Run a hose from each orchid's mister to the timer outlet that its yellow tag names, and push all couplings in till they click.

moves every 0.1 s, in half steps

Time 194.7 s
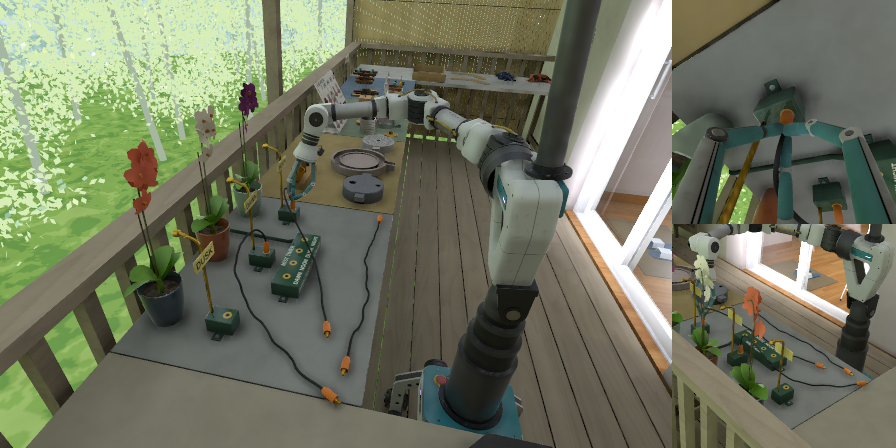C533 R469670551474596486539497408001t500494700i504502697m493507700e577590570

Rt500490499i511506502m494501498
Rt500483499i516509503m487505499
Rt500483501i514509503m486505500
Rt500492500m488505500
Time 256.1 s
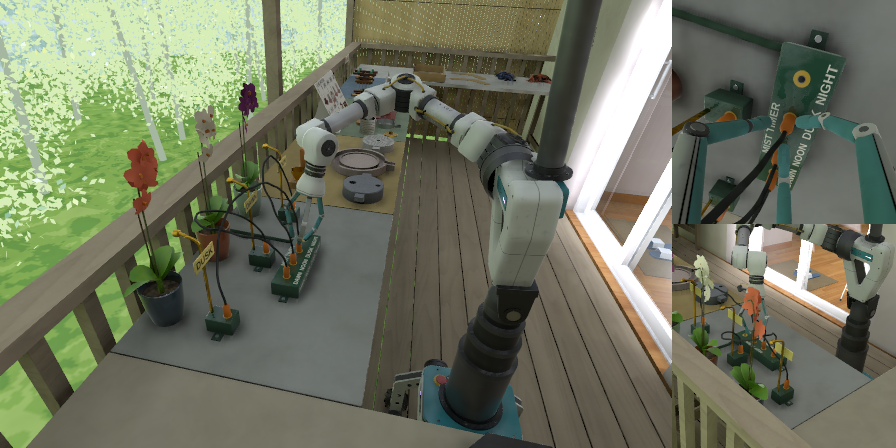C533 R479670488480596483587510452034t500476699i520511699m480512699e558576557

R508484503
R515470508
R526450517t500494500i506503500m495503500
R537432524498500502500t500488500i511506500m490506500
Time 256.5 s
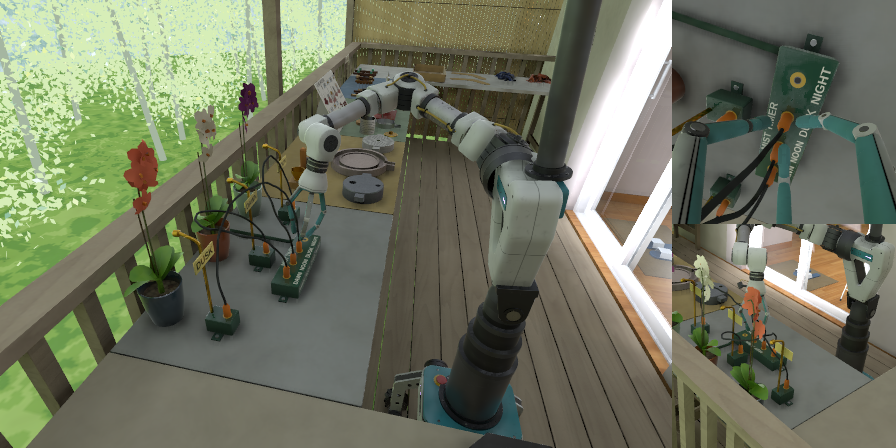C533 R481666490480596483587510452036t500475699i521512699m479512699e561575559

R547420525495500507500t500484500i514508500m486508500
R557420522491500513500t500488500i511507500m488507500
R560428514488500521500t500493500i507504500m493504500
R563440503485500528500e614520552
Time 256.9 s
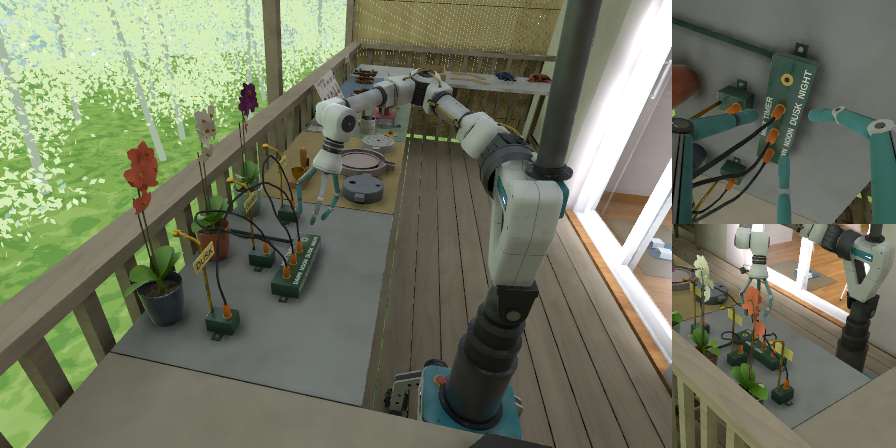C533 R489652494473594478586514452070t500458699i536521699m464521699e576574567

R562452497483500532500e620532550
R564458493481500534500
R561460492480500536500
R561460490480500536500
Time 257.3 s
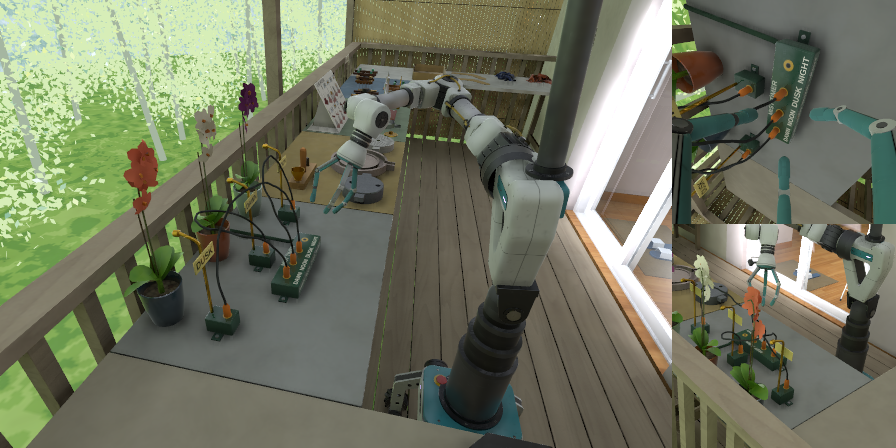C533 R497645493456585470583525450072t500458699i537521699m464521699e597580575

R557462488479500534500
R553466488483500532500
R541474490487500526500
R529482491490500517500
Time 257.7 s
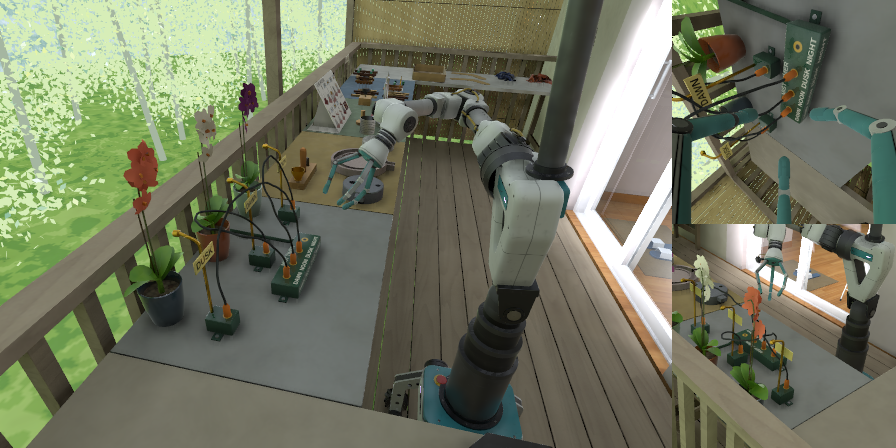C533 R506638491440570461576536446072t500458699i537521699m464521699e617591578

R517488492493500511500
hold
hold
hold
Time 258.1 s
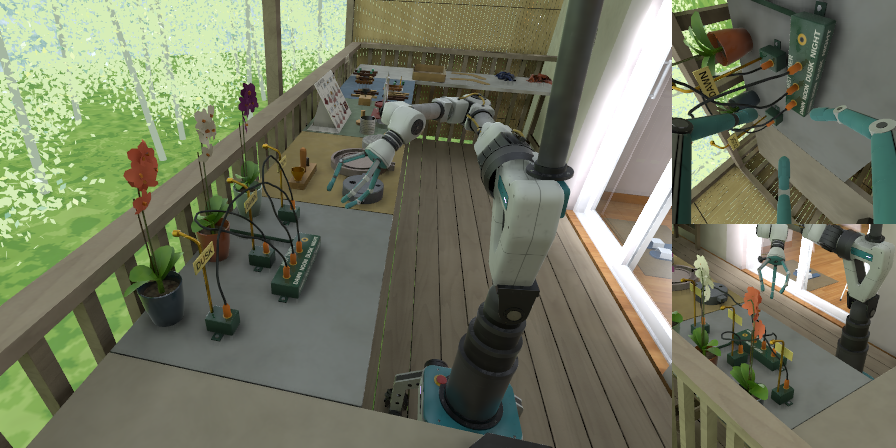C533 R509635490435564459574538444072t500458699i537521699m464521699e622594578

hold
hold
hold
hold
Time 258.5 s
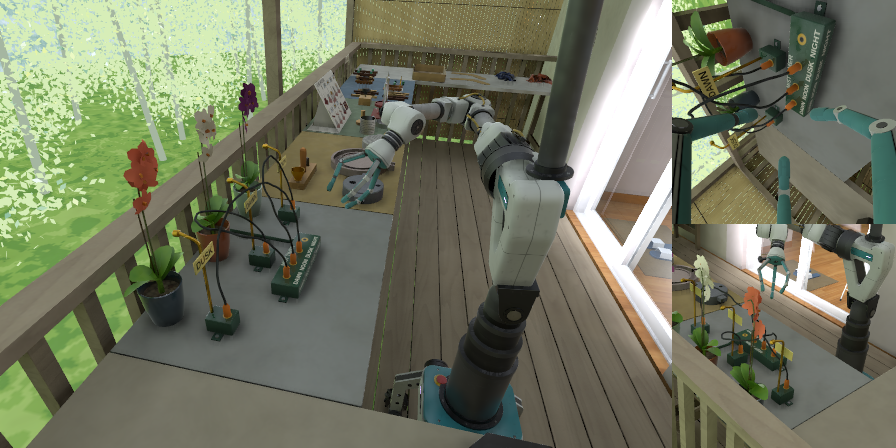C533 R509635490436564459574538444072t500458699i537521699m464521699e622594578

hold
hold
hold
hold
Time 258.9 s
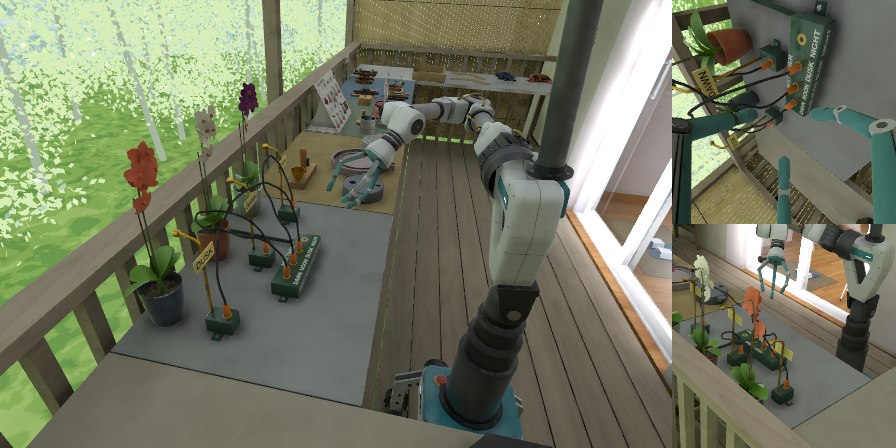C533 R509636490436564459574538444072t500458699i537521699m464521699e622594578

done
